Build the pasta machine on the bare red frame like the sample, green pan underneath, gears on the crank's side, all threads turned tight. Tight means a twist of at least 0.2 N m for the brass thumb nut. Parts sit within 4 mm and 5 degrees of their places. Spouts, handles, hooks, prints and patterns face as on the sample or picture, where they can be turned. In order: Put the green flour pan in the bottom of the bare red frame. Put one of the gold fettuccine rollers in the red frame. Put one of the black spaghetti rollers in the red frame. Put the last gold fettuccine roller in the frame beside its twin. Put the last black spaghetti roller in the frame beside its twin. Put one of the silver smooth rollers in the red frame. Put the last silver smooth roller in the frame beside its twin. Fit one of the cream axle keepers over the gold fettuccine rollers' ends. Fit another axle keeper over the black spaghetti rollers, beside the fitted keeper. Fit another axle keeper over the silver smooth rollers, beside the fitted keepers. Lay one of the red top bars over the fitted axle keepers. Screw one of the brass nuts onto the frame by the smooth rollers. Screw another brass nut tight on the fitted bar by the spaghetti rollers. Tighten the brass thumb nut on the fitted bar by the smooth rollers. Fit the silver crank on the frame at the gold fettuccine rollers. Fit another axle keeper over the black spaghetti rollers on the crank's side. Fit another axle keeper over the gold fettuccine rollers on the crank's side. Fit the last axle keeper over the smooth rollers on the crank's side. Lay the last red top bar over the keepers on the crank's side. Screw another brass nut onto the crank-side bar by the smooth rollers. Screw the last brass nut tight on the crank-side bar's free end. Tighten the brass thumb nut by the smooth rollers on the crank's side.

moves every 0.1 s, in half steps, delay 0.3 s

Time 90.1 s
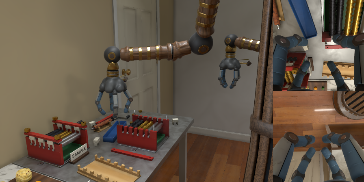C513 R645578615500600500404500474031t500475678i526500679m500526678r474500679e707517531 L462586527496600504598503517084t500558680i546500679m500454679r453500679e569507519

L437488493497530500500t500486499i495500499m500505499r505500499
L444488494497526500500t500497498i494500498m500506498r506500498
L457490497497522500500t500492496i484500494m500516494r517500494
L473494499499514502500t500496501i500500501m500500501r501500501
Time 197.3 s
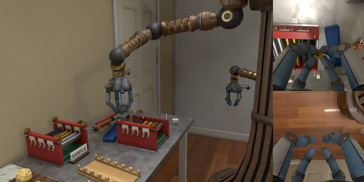C513 R698642719501600501404501473031t500475678i526500679m500526678r474500679e762580637 L473589534501600500412501452022t500520678i521500677m500479678r480500678e525488618

L502496491
hold
L504498498500500500500
hold
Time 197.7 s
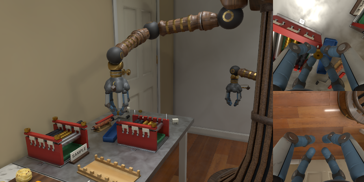C513 R698642720501600501404501473031t500475678i526500679m500526678r474500679e762580637 L472588528500600500427500432022t500520678i521500677m500479678r480500678e522488614

hold
L501500498
L503504500i489499494m501513493r511501494
L503508500
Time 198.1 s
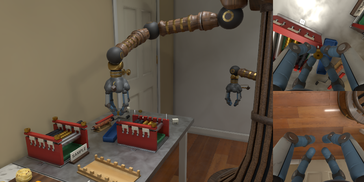C513 R698642720501600501404501473031t500475678i526500679m500526678r474500679e762580637 L472588528501600500427500432022t500520678i521500677m500479678r480500678e522488614

L503508500502500501500
L503508500
L503508500
L503508500
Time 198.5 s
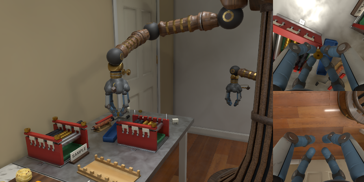C513 R698642720501600501404501473031t500475678i526500679m500526678r474500679e762580637 L472590528500600500427500432022t500520678i521500677m500479678r480500677e522489613

L503508500
L503508500e498500496
L503508500
L503508500
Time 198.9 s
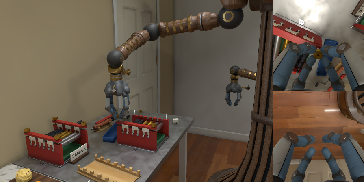C513 R698642720501600501404501473031t500475678i526500679m500526678r474500679e762580637 L472593528500600500427500432022t500520678i521500677m500479678r480500677e522491613

L503508500
L503508500
L503510500r510501495
L503508500
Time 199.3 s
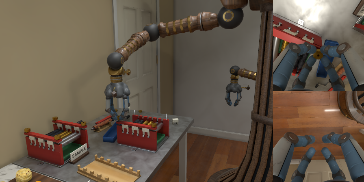C513 R698642720501600501404501473031t500475678i526500679m500526678r474500679e762580637 L472595528500600500427500432022t500520678i521500677m500479677r480500677e522491612

hold
hold
L501498498500540500500t501491495i487499494m500515492r511500494
L501496498500580500500t501491495i486499493m500516492r512500494e503512502
L503496500500594500500t501491495m501516491r513500493
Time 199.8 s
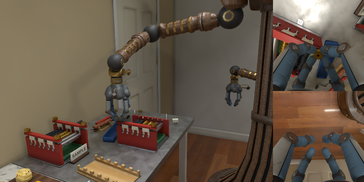C513 R699642720501600501404501473031t500475678i526500679m500526678r474500679e762580637 L472596528500600500427500432022t500520678i521500677m500479677r480500677e522492612

L503496500500596503500t501491495e503512502
L501496498500594503500
L501496498500594500500e505514504
L501496498500594500500
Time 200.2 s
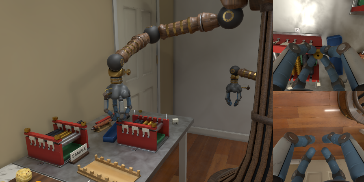C513 R698642720501600501404501473031t500475678i526500679m500526678r474500679e762580637 L472596528501600500402501483021t500520678i521499677m499479678r480501677e523495613

L501496498500594500500e504518501
L502496497500594500500
L502496497502594501500e506518502
L501496498500594503500
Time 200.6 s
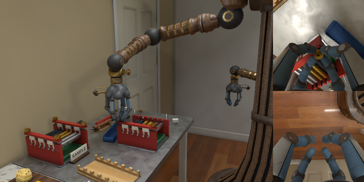C513 R698642720501600501404501473031t500475678i526500679m500526678r474500679e762580637 L472596528500600500415500552021t500520678i520499677m499479677r479501678e524499614

L501496498499594502500i487501494m502516492r514498493e506518502
L501496498500594500500
L501496498500594500500
L501496498500594500500e507524501
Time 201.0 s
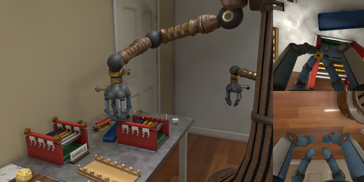C513 R698642720501600501404501473031t500475678i526500679m500526678r474500679e762580637 L472596528500600500471500596021t500520678i520499677m499479677r479501678e526503614

L501496498502594501500
L501496498502594501500e508524499
L501496498499594502500
L501496498499594502500e508524499
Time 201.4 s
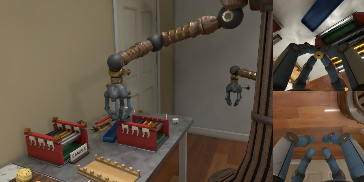C513 R698642720501600501404501473031t500475678i526500679m500526678r474500679e762580637 L472596528501600500541500591021t500521678i520501678m499479677r479501678e527509614

L501496498500596500500
L501496498500596500500
L501496498502598501500e511530496
L501496498502600501500
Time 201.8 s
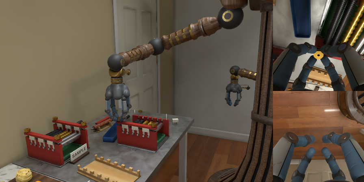C513 R698642720501600501404501473031t500475678i526500679m500526678r474500679e762580637 L472596528500600500591500540021t500521678i521501678m500480677r479501678e529515614

L501496498499598502500e512532494
L501496498499598502500t501489494i486499492m501515492r512498493
L501496498500598500500e513534490
L501496498500600500500
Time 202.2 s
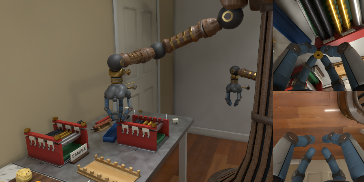C513 R698642720501600501404501473031t500475678i526500679m500526678r474500679e762580637 L472596528500600501594500467021t500521678i521501678m500480677r480501678e532522612

L501496498502600501500e516534490
L503494500502598501500
L501496498500596503500e517534485
L501496498500568503500
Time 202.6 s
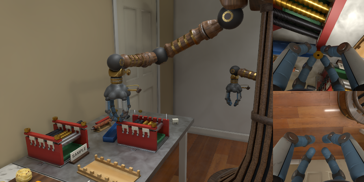C513 R698642720501600501404501473031t500475678i526500679m500526678r474500679e762580637 L472596528501600500545500411021t500520678i521501678m501479678r480500677e535530610

L503494500500528500500
Lt501490495i485499492m500516491r512500494
hold
Lt501491496i486499493m500514492r510500495
